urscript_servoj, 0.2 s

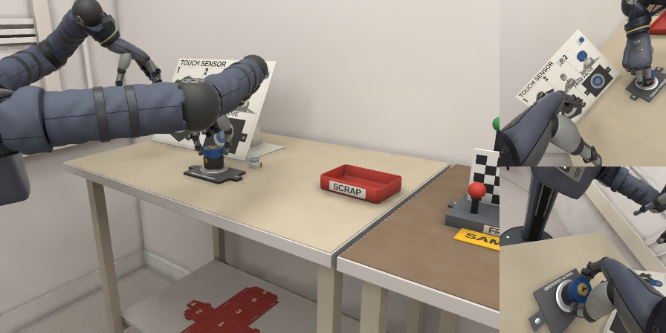R joints 90 20 -83 59 124 -97 -90, 556 -76 917, 0 0 -100, -69 72 0, 46, tips 15 16 125, 24 77 126, 6 77 126, -10 43 56, -22 42 51. L joints 105 45 -70 123 79 -102 74, 458 144 1062, 0 0 -100, -100 0 0, 96, tips 15 12 123, 21 -106 124, 4 -106 125, -13 -107 122, -28 -104 102. Torso joints 577. Base. Camera 30 -1017 1209, 53 79 -30, 82 -57 -3
servoj([1.5750, 0.3538, -1.4535, 1.0374, 2.1650, -1.7012, -1.5765]) # right
rq_move(132) # right
set_thumb([0.015, 0.016, 0.125]) # right
set_index([0.024, 0.077, 0.126]) # right
set_middle([0.006, 0.077, 0.126]) # right
set_ring([-0.010, 0.043, 0.056]) # right
set_little([-0.022, 0.042, 0.051]) # right
servoj([1.8307, 0.7882, -1.2159, 2.1427, 1.3817, -1.7766, 1.2867]) # left
rq_move(0) # left
set_thumb([0.015, 0.012, 0.123]) # left
set_index([0.021, -0.106, 0.124]) # left
set_middle([0.004, -0.106, 0.125]) # left
set_ring([-0.013, -0.107, 0.122]) # left
set_little([-0.028, -0.104, 0.102]) # left
set_torso([0.577])
set_base([0.000, 0.000, 0.0000])

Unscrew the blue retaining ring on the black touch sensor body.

servoj([1.5751, 0.3519, -1.4545, 1.0369, 2.1642, -1.7039, -1.5771]) # right
rq_move(116) # right
set_thumb([0.014, 0.013, 0.125]) # right
set_index([0.024, 0.080, 0.126]) # right
set_middle([0.006, 0.080, 0.126]) # right
set_little([-0.021, 0.041, 0.051]) # right
set_base([0.000, 0.000, 0.0003])
